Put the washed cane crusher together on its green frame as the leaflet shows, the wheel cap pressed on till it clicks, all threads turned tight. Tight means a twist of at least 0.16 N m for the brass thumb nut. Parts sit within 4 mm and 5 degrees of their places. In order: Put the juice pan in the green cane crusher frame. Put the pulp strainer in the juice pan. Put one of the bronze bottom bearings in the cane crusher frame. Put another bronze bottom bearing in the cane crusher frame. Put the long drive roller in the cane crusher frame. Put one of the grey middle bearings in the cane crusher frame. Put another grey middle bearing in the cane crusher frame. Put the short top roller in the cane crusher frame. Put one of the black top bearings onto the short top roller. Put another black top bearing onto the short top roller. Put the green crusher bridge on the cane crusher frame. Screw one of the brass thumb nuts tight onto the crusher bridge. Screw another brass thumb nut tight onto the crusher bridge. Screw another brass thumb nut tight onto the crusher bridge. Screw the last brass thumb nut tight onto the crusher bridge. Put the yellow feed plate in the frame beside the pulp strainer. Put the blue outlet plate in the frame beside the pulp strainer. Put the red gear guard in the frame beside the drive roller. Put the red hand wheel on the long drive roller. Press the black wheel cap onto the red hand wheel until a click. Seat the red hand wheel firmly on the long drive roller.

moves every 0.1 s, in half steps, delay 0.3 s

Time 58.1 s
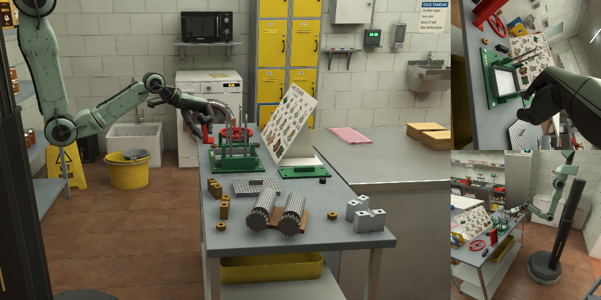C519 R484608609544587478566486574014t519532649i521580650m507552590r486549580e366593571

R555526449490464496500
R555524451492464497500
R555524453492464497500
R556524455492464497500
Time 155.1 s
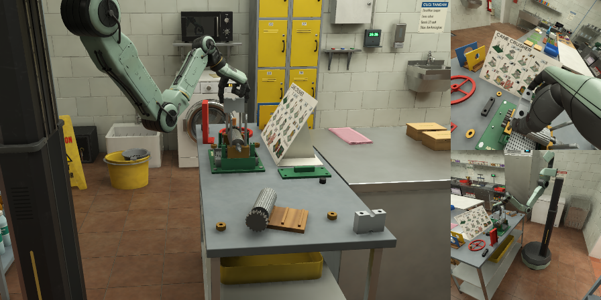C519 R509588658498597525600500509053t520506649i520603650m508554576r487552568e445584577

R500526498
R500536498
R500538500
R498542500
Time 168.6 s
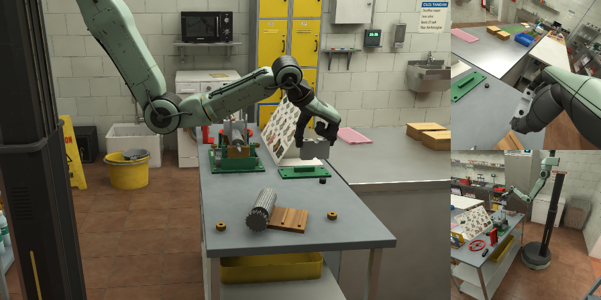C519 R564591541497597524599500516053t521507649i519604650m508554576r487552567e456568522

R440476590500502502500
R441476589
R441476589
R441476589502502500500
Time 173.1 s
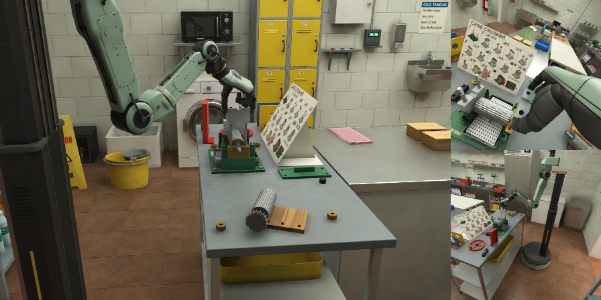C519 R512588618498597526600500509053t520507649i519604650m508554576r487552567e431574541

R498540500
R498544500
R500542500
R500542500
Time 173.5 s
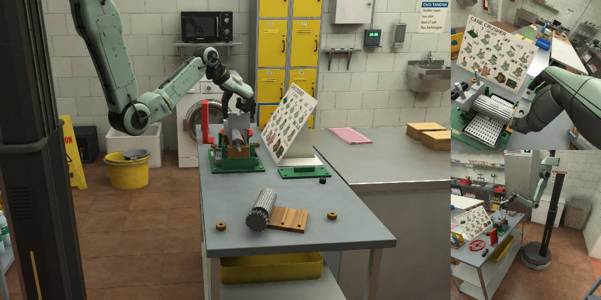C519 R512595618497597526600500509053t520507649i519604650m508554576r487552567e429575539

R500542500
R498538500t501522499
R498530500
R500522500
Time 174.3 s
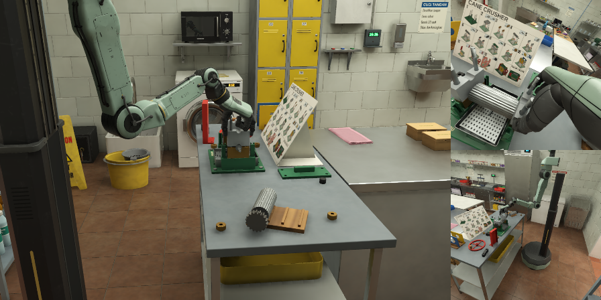C519 R512610618498597526600500509053t519507649i519604650m508554576r487552567e426576536

Rt501517499i502483499
R500498500t500506500i500494500
R500496498t500499500i500501500
R500494498
R499486496i500501500
R499476494t501500500
R500460488t500498500i500503500
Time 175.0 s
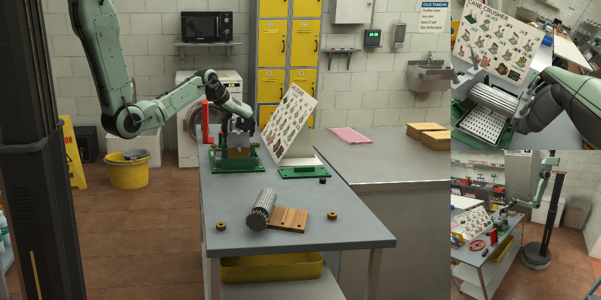C519 R512611618498597526600500509055t519506649i519605650m508554576r487552567e426576536

R503448486t500493500i500507500m500499504r500498504
R503442484t500490500i501510500m500500507r500497507
R501442484t500493500i500507500m500500507r500497508
R501450486m500500507r500499507
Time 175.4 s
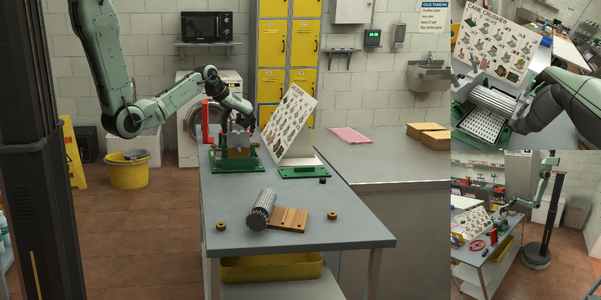C519 R512605617498596526600500509057t520505649i519607650m508554576r487552567e426576536

R502462490m500499506r500500505
R501476494i500499500m500499505
R500484498r500500502
hold
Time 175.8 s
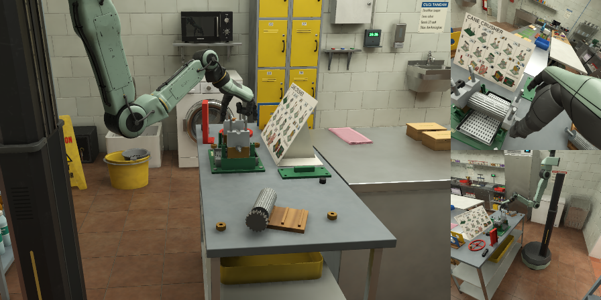C519 R512593613498596526600500509071t519495649i519617650m508553584r487548576e428575537

R500498498
hold
R500500500
hold
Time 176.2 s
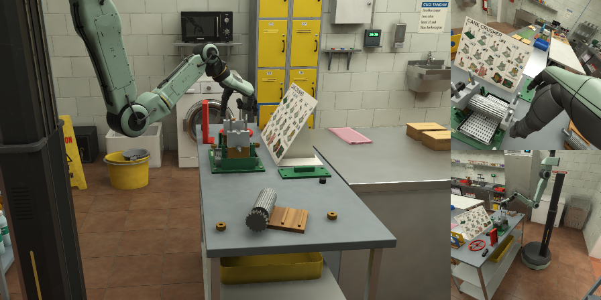C519 R513589613498597526600500509070t519495649i519616650m508552589r487549579e429575538

Rt500499500i502502500m500500505r500499501
Rt500497500i504505500m499503524r500498516
Rt500494499i506507499m497528548r498513546
Rt500493499i506506499m497564551r497547562
Rm499560532r496576545
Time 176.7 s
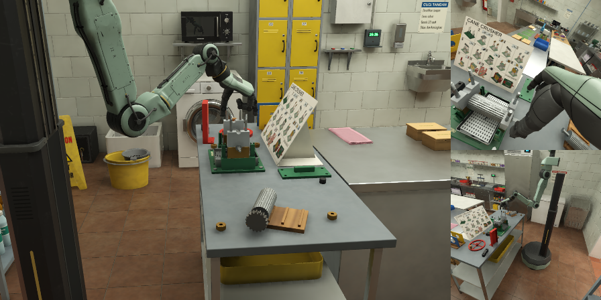C519 R513589612498597526600500509070t519495649i520617650m508552591r487548580e429575538

Rm500541510r500554519
Rm500518500r501526500
Rr501512498
hold
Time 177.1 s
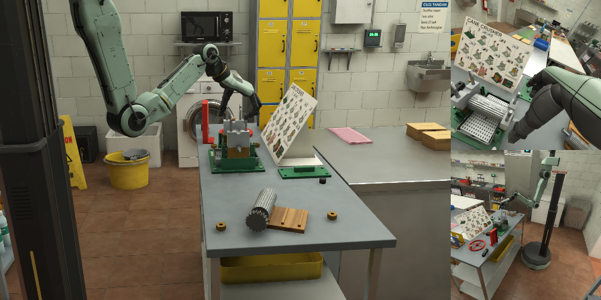C519 R513589613498597526600500509109t519487648i527625649m505607649r484593646e429575538

hold
Rm500501500
hold
hold
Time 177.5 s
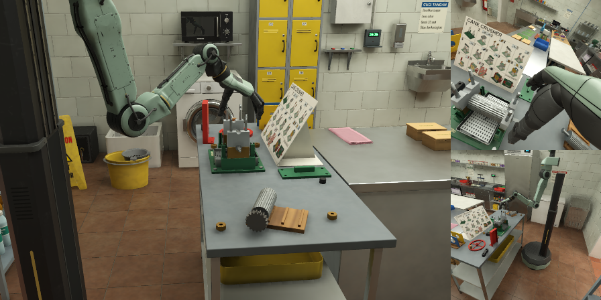C519 R513589612498597526600500509115t519487647i527625649m505625650r484624646e429575538

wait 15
R503488494498500500500t500506501i500495501m500498500r500499499
R506480489496496499500t500509501i500492501m500494500r500495499
R510488479493490497500t500511501i500490501m500491501r500492500
R513504472487484493500t500511500i500490500m500490500r500491500
R515512466481478490500t500511500i500490500m500489500r500490500
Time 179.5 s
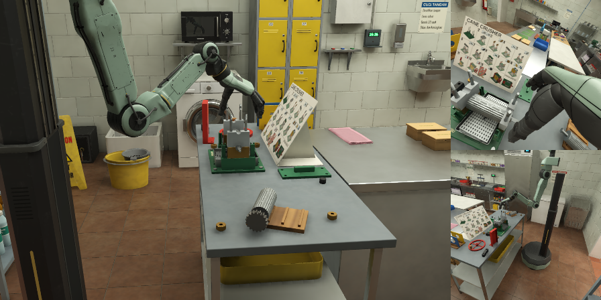C519 R513587611498597525599500510109t519493649i527620650m505623649r484623645e430575538

R517514465478474490500t500510500i500490500m500489500r500490500
R514516468478472490500t500504500i500496500m500495500r500489500
R514516470478474490500t500503500i500496500m500495500r500495500
R514514470476474489500i501500500m500499500r499496500
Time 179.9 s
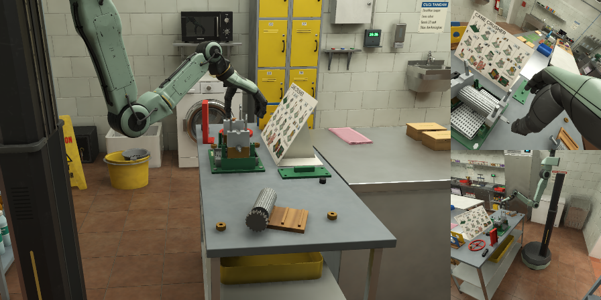C519 R516588605501599514597496523085t519505649i527608650m505611650r484612645e430575537

R514514468476474489500t500508500i500496500m500498500
R514516468477472492500t500501500i500499500m500498500
R514516468477474492500t500504500i500497500
R514514470479478492500t500497500i500501500m500498500
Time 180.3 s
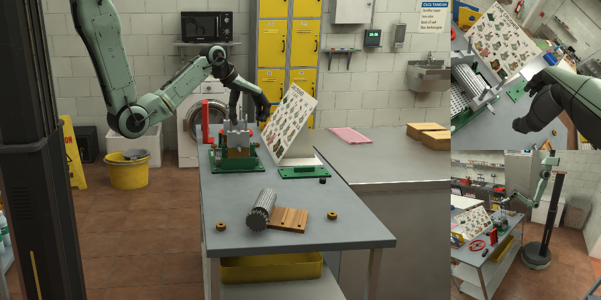C519 R520592596508599494589495546074t519511649i527603650m505606650r484604645e429575535

R511512474483480495500
R511510476486484497500t500497500
R510510479489488496500
R507508485493492497500
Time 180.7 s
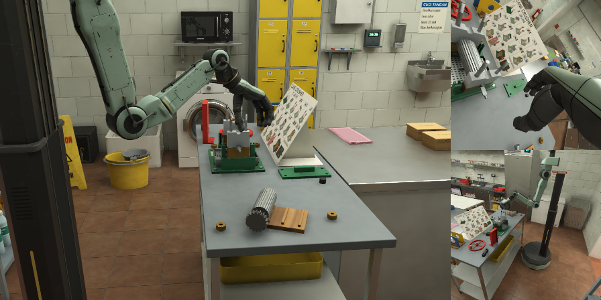C519 R523595589516597481578499562072t519511649i527602650m505603650r483603645e429575534

R504506489496496499500
R501504494498498500500
hold
R500500500
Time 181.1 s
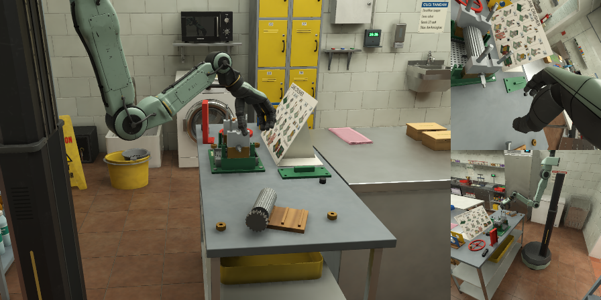C519 R525597586519595477574502567074t519510649i527603650m505603650r483603645e429575533

hold
B499500500
B492500500
B478500500
B465500500
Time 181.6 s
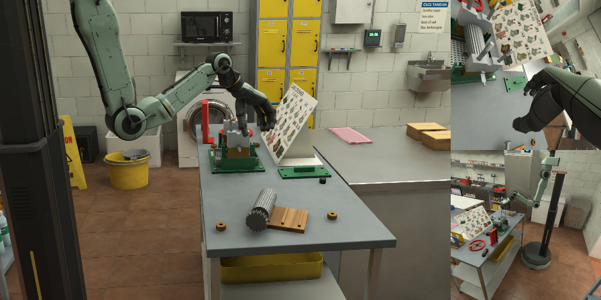C519 R525597585519595476574502567074t519510649i527603650m505603650r483603645e428575533

B458500500
B458500500
B464500500
B477500500
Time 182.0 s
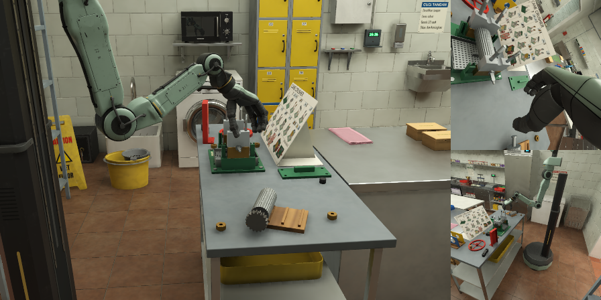C519 R512597584519595476574502567074t519510649i527603650m505603650r483603645e415575532

hold
hold
hold
hold
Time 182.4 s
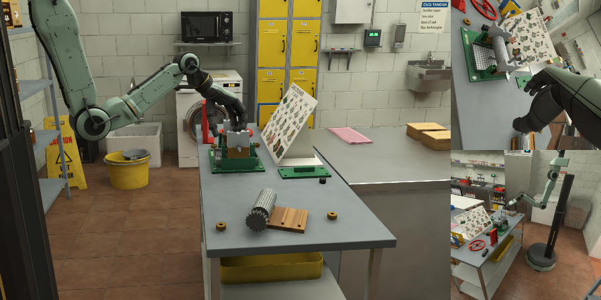C519 R500597582520595476574501567074t519510649i527603650m505603650r483603645e405575530

hold
hold
hold
hold
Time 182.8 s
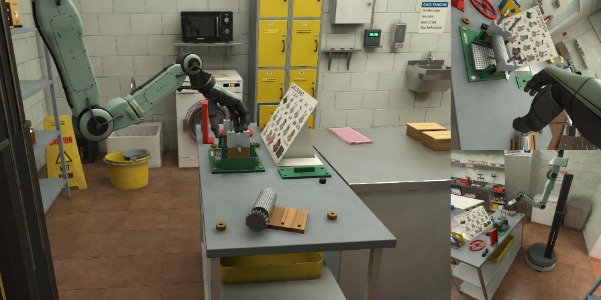C519 R502597582519595476574502567074t519510649i527603650m505603650r483603645e405575530

R509504494498494502500
R513506484498488502500
R519508477496484501500
R525512474494478501500
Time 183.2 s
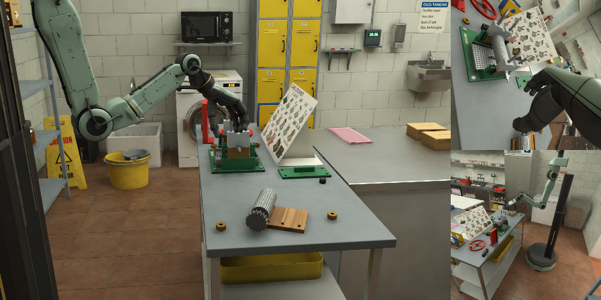C519 R502597582519595476573502568074t519510649i527603650m505603650r483603645e405575530

R533516474493472503500
R537518474491468504500
R537520476489466504500
R535520478491464504500
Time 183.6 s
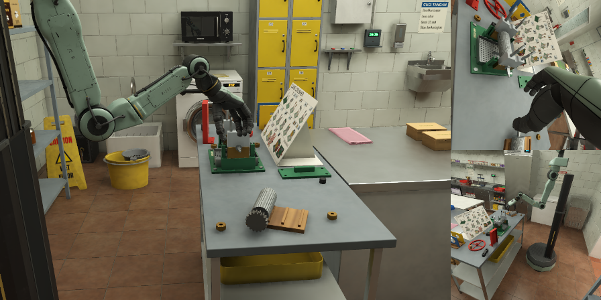C519 R507600577522594475562506578074t519510649i527603650m505603650r483603645e407575530

R532520482491464504500
R532520484491466504500
R533520488491466504500
R532522490491466504500
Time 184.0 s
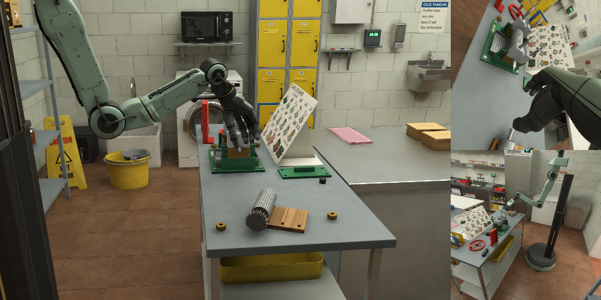C519 R515604572525593475539514591074t519510649i527603650m505603650r483603645e415573530

R530522489491466506500
R530522489493466507500
R529520489493466505500
R529520487493466505500
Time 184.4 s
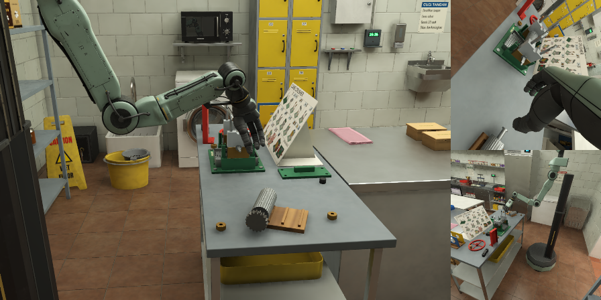C519 R522609569528593475514522597074t519510649i527603650m505603650r483603645e425570531

R527520485491466504500
R528522483491466504500
R524522478493466505500
R521518473493464505500
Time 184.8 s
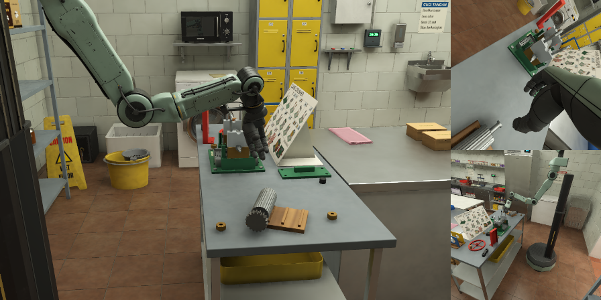C519 R529614566531592477483529594074t519510649i527603650m505603650r483603645e439564533

R516516468493466505500
R511514465493466507500
R505510460491466506500
R500506457491466504500
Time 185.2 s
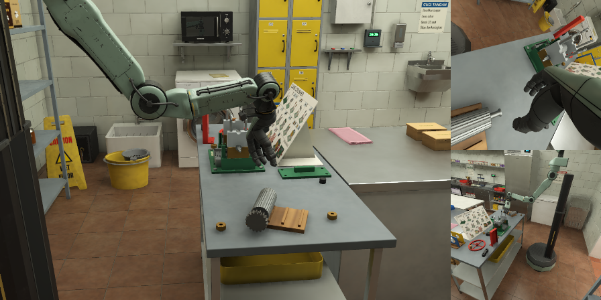C519 R534619561533592481458533585074t519510649i527603650m505603650r483603645e448559532

R494504456493466505500
R490500455493466507500
R487500453491466506500
R483500450491466506500
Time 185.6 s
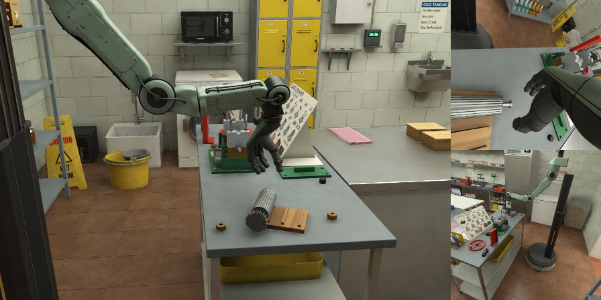C519 R534621552534593484436535568074t519510649i527603650m505603650r483603645e453555531

R479500449493466507500
R479500449493466505500
R479502451491470504500
R478506455493476505500
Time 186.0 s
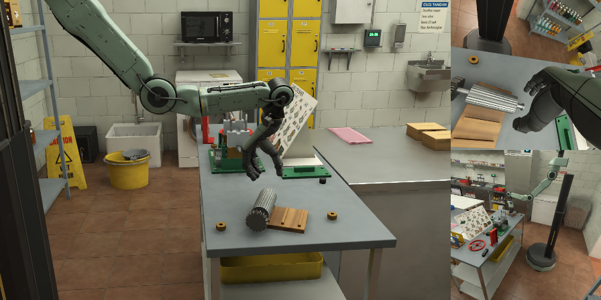C519 R531621541534593488419535546074t519510649i527603650m505603650r483603645e454555528

R481510462495482503500
R485514471496490501500
R491518482498496502500
R496516491
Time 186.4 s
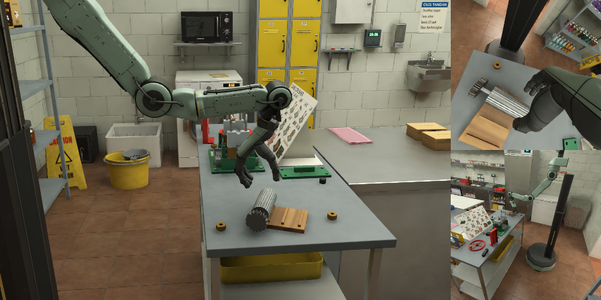C519 R526622531533594491410534528074t519510649i527603650m505603650r483603645e451557526

hold
hold
hold
R504522491498500500500
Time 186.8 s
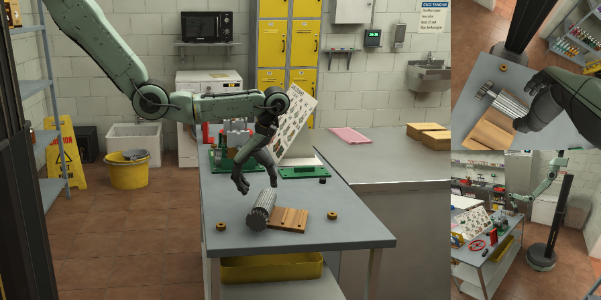C519 R525625529533594491410534526074t519510649i527603650m505603650r483603645e450558525

R508546481
R514558482
R516554489500500498500
R513538494
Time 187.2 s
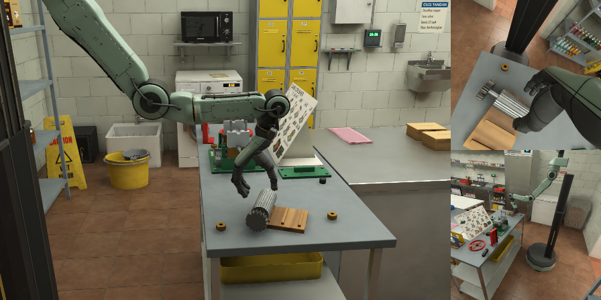C519 R525628527533594490410534526074t519510649i527603650m505603650r483603645e450558525

R507522497
hold
R500502500
hold
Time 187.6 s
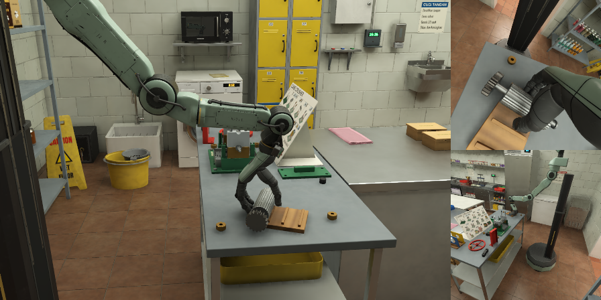C519 R528639525533594490410534526073t519510649i527603650m505603650r483603645e456554524

hold
Rt500503500i500497500m500497500r500496500
Rt500505500i500496500m500495500r500495500
Ri500501500r500495500
Rt500504500i500501500m500495500r500495500
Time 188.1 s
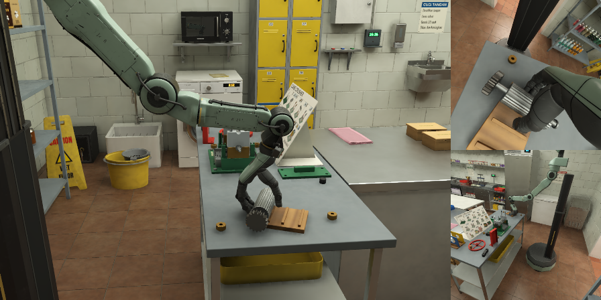C519 R528639525533594491410535526073t519510649i527603650m505602650r483603645e456554524

Rt500504500m500495500r500495500
Rt500504500m500495500r500495500
Rt500504500m500501500r500495500
Rt500504500r500495500
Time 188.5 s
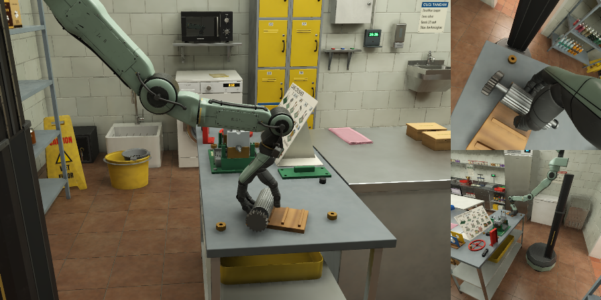C519 R528639525533594490410534526064t520516649i527602650m505596650r483596645e456554524

Rt500504500r500495500
Rt500499500r501500500
Rt500511499i500493500m500496500r501503500
Rt502525495i500485499m500492499
Rt503535491i500479498m500489498
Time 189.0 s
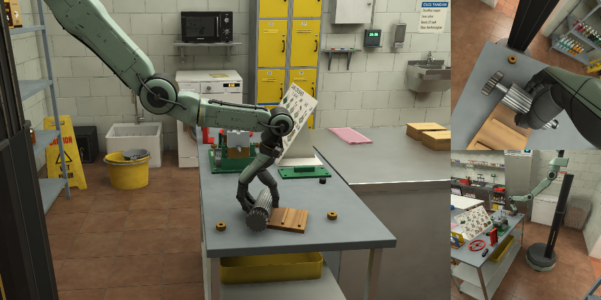C519 R528639525533594490410535526061t520520649i527602650m505597650r483591646e456554524

Rt503532491i500478498r500497499
Rt503533491i500476497m500489498r500495499
Ri499475497
hold
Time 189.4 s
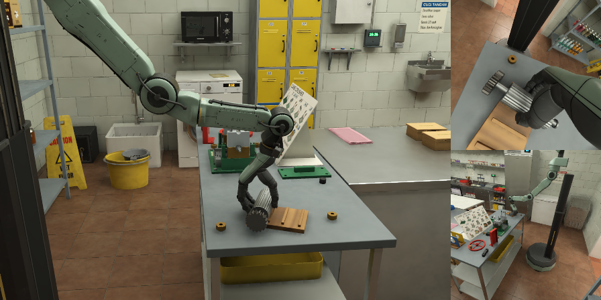C519 R528639525533594491410534526055t520524648i527602650m505594649r484594646e456554524

hold
R502486500
R502468500498502498500
R501454504498508498500t502534490i500482497m501485497r500494499
R500438508500516498500
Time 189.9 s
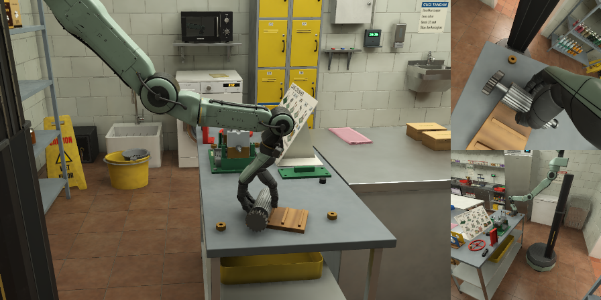C519 R528639525533594491410534526053t520524648i527598650m505594650r484593645e456553524

R497428514502526498500
R496432520502534498500
R497442526502538500500
R499450528502538500500t499534489m501484496r501494499
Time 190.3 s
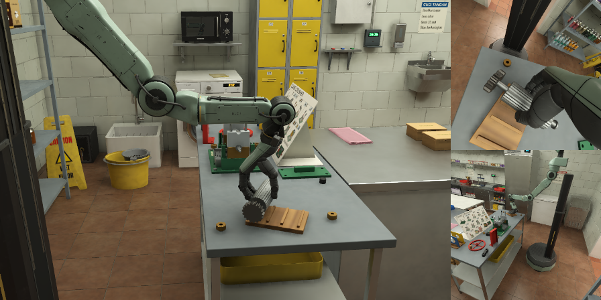C519 R529629526532594488412535534049t522526649i526595650m505594650r484594645e454555524

R500454531502538498500
R498458532504538499500
R498458534504536501500
R498458534504536501500
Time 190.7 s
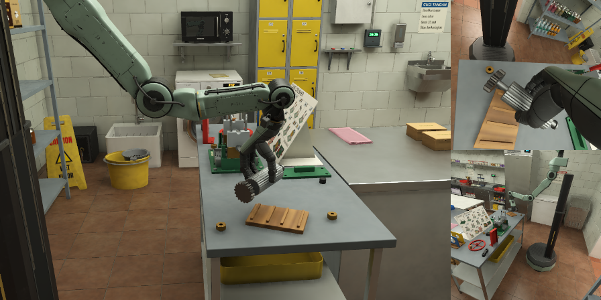C519 R529617532528594479428535560049t522526649i526595650m505594650r484593645e452557525

R498460532504538499500
R498462532504538499500t498534489
R498462534504536499500
R498462534504536499500
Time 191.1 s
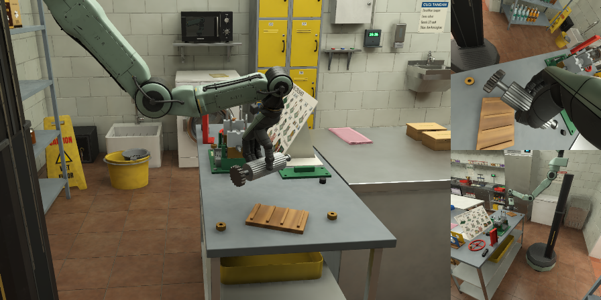C519 R528611539522594475445533577049t522526649i526595650m505594650r484593645e451557526

R498464534504538499500
R498464534504538499500
R498464534504536499500
R498464534504536499500t497534490
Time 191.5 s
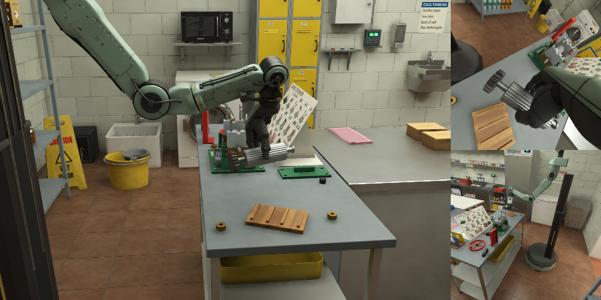C519 R528604546516595472470531590049t521526649i526595650m505594650r484593645e450558527

R496464534504536499500
R495464536504538499500
R497464538504538499500
R497464538505536497500
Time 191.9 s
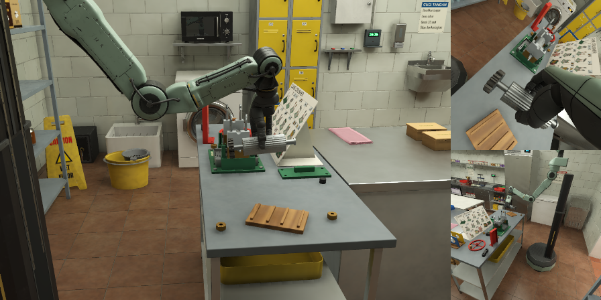C519 R528598553508596472497529596049t521526649i526595650m505594650r484594645e448559529

R497464538505536497500
R495468536504534499500
R496476522502522498500
hold
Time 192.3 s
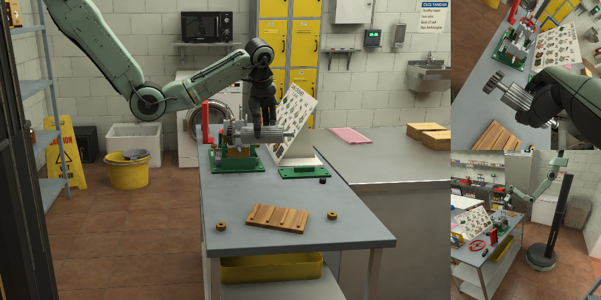C519 R527592561501596473525526593049t520526649i526594650m505594650r484594645e445561531

R498492500
hold
hold
hold
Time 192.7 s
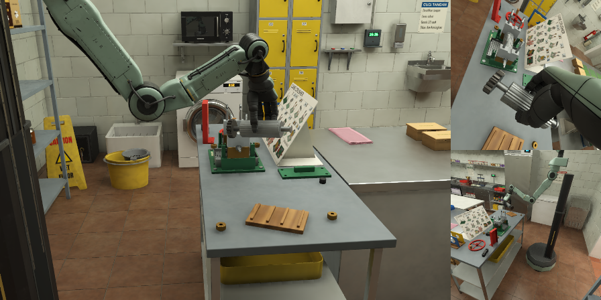C519 R526590565499597474537524589049t520526649i526594650m505594650r484594645e444561533

hold
R496488501
Rt497534489i501482497
hold
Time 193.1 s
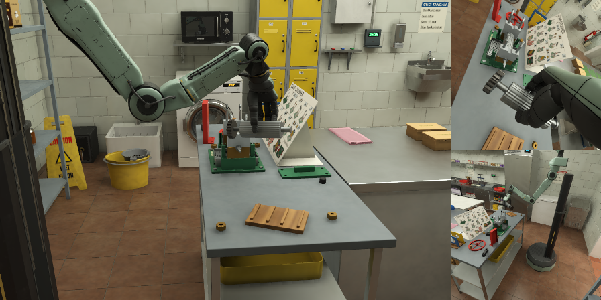C519 R526590565499597474537524590049t520526649i526594650m505594650r484594645e444561533

hold
R497480518502516498500
R495470536504532499500
R493464548507536497500
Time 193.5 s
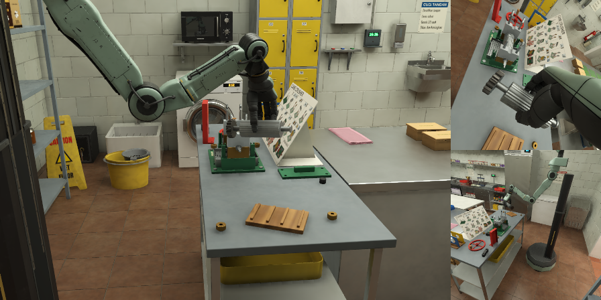C519 R526590565499597474537524590049t520526649i527594650m505594650r484594645e444561533

R493464550505538497500
R491466549505538497500
R492466551507536495500
R490468555507536495500
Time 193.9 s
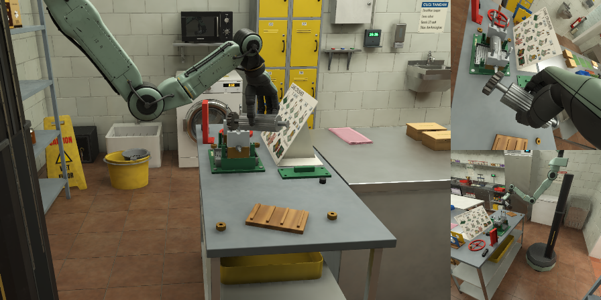C519 R525585575494598479560521578049t519526649i528594650m505594650r484594645e442562537

R487470559505536495500
R486470564505536495500
R485472570507536495500
R481476578507536493500
